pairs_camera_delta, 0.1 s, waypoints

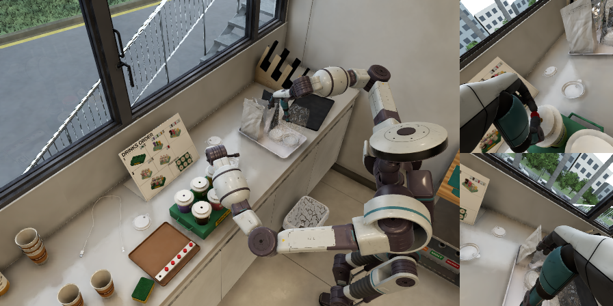R 260 -216 1969, -1 70 71, -57 -59 57, 116, tips 21 -10 153, 30 126 155, 6 126 155. L -82 68 1912, -2 66 75, 33 71 -62, 4, tips 24 -40 133, 27 -72 135, 9 -56 79. Base. Camera 1579, 1 -71 -71

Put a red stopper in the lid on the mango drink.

R: position x=+1 y=+1 z=-1 rotation rx=+0.1 ry=+0.5 rz=+0.3 grip=-1 thumb thumb_x=+0 thumb_y=+0 thumb_z=+0 index index_x=+0 index_y=+0 index_z=+0 middle middle_x=+0 middle_y=+0 middle_z=+0 | L: position x=+0 y=+8 z=+9 rotation rx=+0.0 ry=-0.7 rz=-0.3 grip=-4 thumb thumb_x=+1 thumb_y=-6 thumb_z=-2 index index_x=+1 index_y=+5 index_z=-3 middle middle_x=+0 middle_y=+0 middle_z=+0 | base forward=+0 left=+0 turn_left=+0.0
